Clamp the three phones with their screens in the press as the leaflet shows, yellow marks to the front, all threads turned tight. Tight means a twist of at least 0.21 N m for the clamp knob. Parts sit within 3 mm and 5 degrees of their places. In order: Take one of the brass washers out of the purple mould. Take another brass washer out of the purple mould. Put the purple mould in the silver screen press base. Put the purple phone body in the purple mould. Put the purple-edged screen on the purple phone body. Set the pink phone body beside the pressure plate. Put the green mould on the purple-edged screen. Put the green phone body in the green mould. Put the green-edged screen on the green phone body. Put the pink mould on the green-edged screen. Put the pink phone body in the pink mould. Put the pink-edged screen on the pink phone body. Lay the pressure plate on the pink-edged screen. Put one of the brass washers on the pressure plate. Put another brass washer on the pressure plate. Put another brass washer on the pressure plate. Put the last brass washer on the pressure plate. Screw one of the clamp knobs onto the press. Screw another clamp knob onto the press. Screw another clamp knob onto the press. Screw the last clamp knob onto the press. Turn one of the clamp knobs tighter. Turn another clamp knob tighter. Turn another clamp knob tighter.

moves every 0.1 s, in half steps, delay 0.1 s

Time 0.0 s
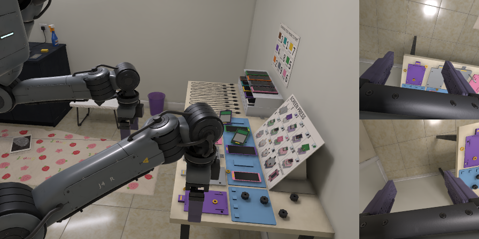C531 R512624362500600500509500600094e437586316 L463630436500600500509500600094e374586427

hold
B500502500
B501506501
B502511502
B504517502
B505524503
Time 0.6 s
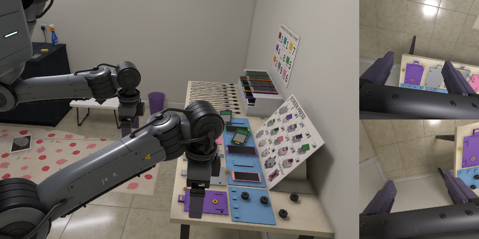C531 R513624366500600500508500600094e438586321 L464630440500600500508500600094e375586431

B505530504
B506535505
B507539505
B508544505
B509549506
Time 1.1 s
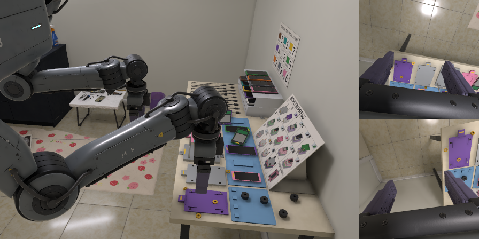C531 R519624388500600500506500600094e444586341 L468630461500600500506500600094e379586450

B510553507
B511556508
B511560508
B511563508
B512566509
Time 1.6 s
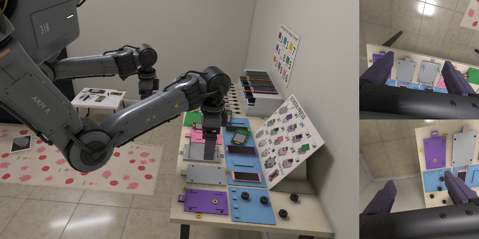C531 R526624423500600500503500600094e453586374 L473630495500600500503500600094e385586481

B513568509
B513569509
B513570509
B513571510
B513572510
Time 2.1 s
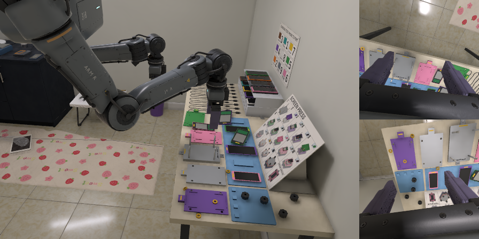C531 R534624465500600500500500600094e463586414 L478630535500600500500500600094e391586518

B513571509
B512570509
B512569509
B512568509
B512566509
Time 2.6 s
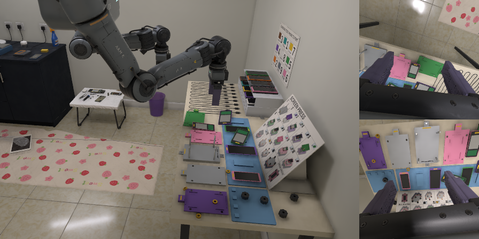C531 R540624508500600500496500600094e471586454 L482630576500600500496500600094e395586556

B512563508
B511559508
B510556508
B510552507
B509548506
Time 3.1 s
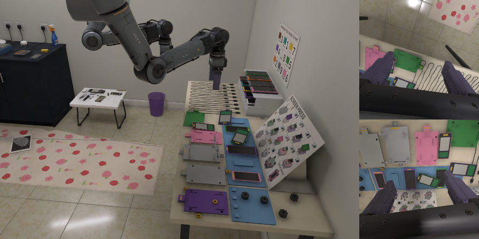C531 R544624545500600500493500600094e477586488 L484630610500600500493500600094e398586587

B508543506
B507539505
B506534504
B505528504
B504522503
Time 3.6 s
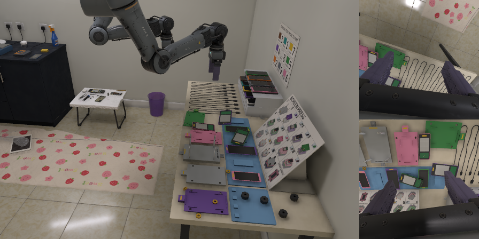C531 R546624567500600500491500600094e480586510 L485630632500600500491500600094e399586607

B504517502
B503511501
B501505501
hold
hold
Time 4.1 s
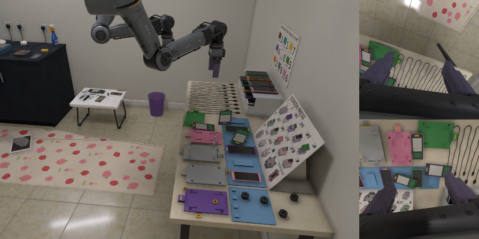C531 R547624573500600500491500600094e481586515 L485630637500600500491500600094e399586612

hold
hold
hold
R500504500 L500504500
R500516500e500516500 L500516500e500516500
R500532500e500534500 L500532500e500534500
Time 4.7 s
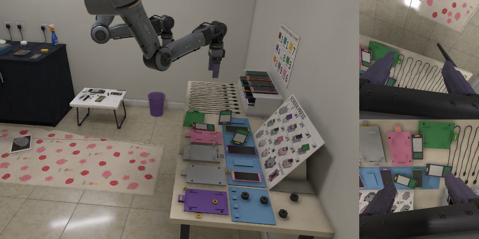C531 R547625573500600500491500600094e481587515 L485631637500600500491500600094e399587612

R500544500e500544500 L499544498e500542500
R500550500e498542501 L500550500e500542497
R500550500e497542500 L500550500e500540497
R500544500e500540500 L500544500e499540498
R500538500e500540500 L500538500e500540500
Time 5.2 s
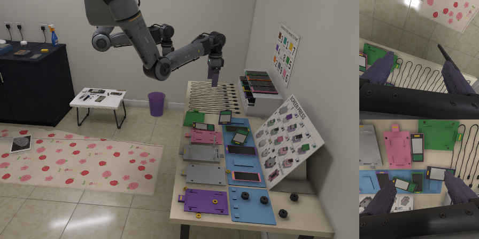C531 R547637573500600500491500600094e480596515 L485643637500600500491500600094e399597612

R500538500e500540500 L500538500e500540500
R500540500e500540500 L500540500e500540500
R500540500e500540500 L500540500e500540500
R500538500e500540500 L500538500e500540500
R500538500e500540500 L500538500e500540500
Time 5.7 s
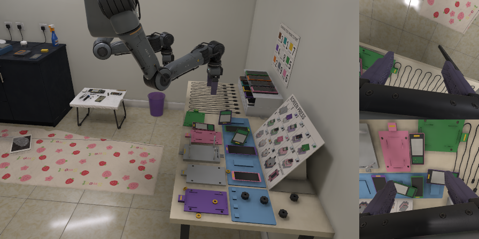C531 R547649573500600500491500600094e480610515 L485655637500600500491500600094e399610612

R500534500e502540499 L500534500e500540503
R500522500e504536499 L500524500e501538504
R500510500
R500502500
hold
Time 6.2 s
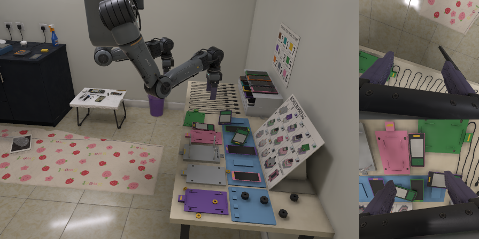C531 R547654573500600500491500600094e481617515 L485660637500600500491500600094e399617612

hold
hold
R500506476500500500460
R499510447500502500460
R495516417500504500460
R493520401500504500500
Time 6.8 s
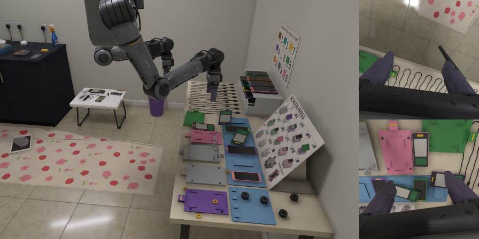C531 R547655565500600500492500600094e477619508 L485660637500600500491500600094e399617612

R495522393
R495520393498504501460
R495520393498504501462e450516465
R495520393500504500500e443514479
R495522393500504500500e446510490
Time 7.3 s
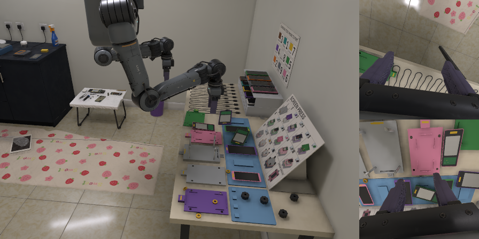C531 R545660539500600500495500600054e467624498 L485660637500600500491500600094e399617612

R496522392499504498500e455506493
R495522393499504498500e462504498
R495520393498504501500e470502507
R496520395498504501500e481502511
R496520395500506500500e489502508
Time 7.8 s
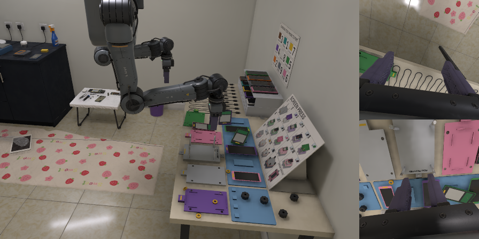C531 R544667506500600500499500600033e454625498 L485660637500600500491500600094e399617612

R495520393e494500499
R495520393497504500500e501500492
R495520393497504500500e507500485
R495520393500504500500
R496520392500504500500
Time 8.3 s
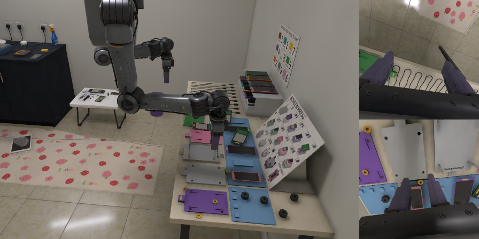C531 R542672477500600500503500600033e456625497 L485660637500600500491500600094e399617612

R495520393499504498500
R495518393497504500500
R495520393498504501500
R497524396500504500500
R496532405499504498500
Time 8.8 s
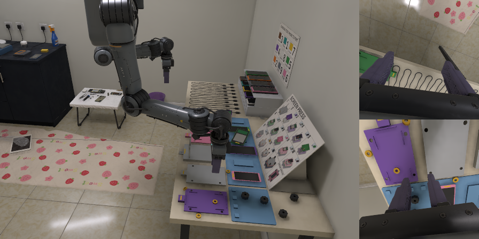C531 R541678447500600500507500600033e462624488 L485660637500600500491500600094e399617612

R495538432
R498540462498502501500
R500526486
hold
hold
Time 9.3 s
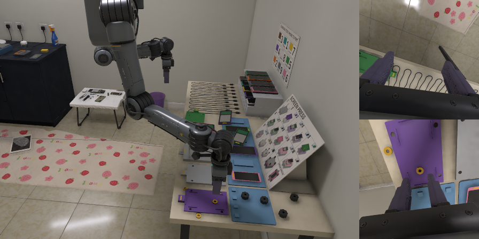C531 R540687434500600500509500600033e464623482 L485660637500600500491500600094e399617612

hold
R504522502
R507544503
R506556501
R506556501
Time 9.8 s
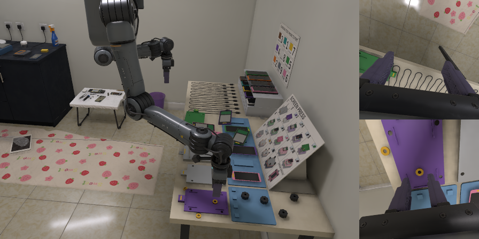C531 R541693434499600500509500600033e465623479 L485660637500600500491500600094e399617612

R503550500
R501538502500500497500
R500526500
R500516500
R500508500
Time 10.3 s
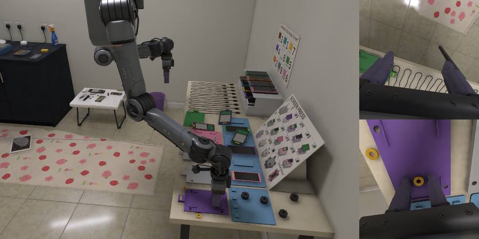C531 R541704434500600500509500600033e467622477 L485660637500600500491500600094e399617612

hold
hold
hold
R500500500500500500477
hold
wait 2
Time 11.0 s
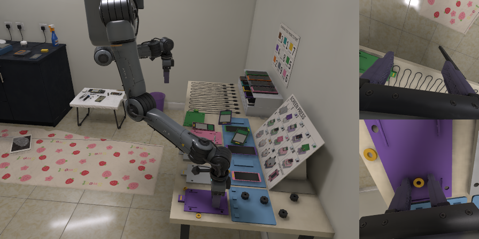C531 R541704434501600500509500600033e466622477 L485660637500600500491500600094e399617612

hold
hold
R500496500
R500484500
R511476509
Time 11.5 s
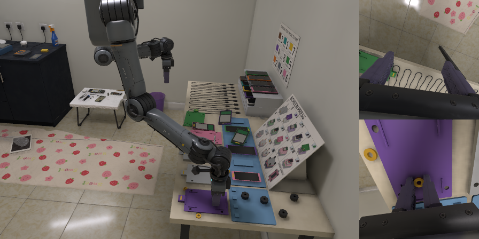C531 R541704434501600500509500600019e466622477 L485660637500600500491500600094e399617612

R537478530
R562486552
R574492562
R572498559
R557500545
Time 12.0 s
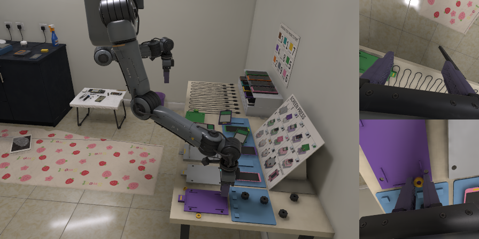C531 R555699446500600500509500600019e475620479 L485660637500600500491500600094e399617612

R537498530500500500500
R517498513
hold
hold
R500500500
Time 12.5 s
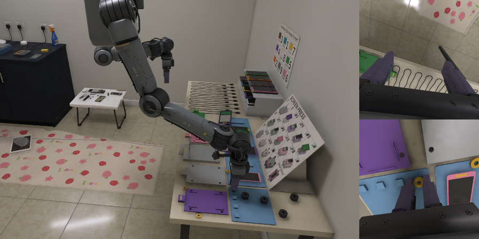C531 R562699451500600500509500600019e480618479 L485660637500600500491500600094e399617612

R501504502
R500514500
R500520500
R500518500
R500512500
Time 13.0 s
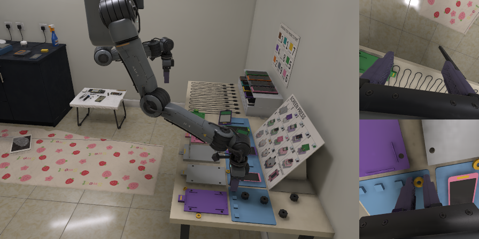C531 R562702451500600500509500600019e480618479 L485660637500600500491500600094e399617612

R500504500
hold
hold
R500500500500500500512
hold
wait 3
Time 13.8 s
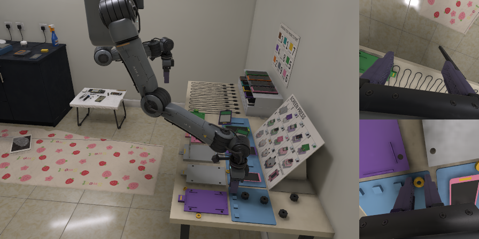C531 R562703451500600500509500600031e481618478 L485660637500600500491500600094e399617612

hold
R500494500
R500480500
R500468503
R500462500
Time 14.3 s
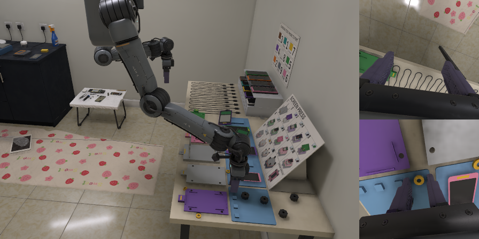C531 R562699451501600500509500600031e479618479 L485660637500600500491500600094e399617612

R499466498
R500480500
hold
hold
hold
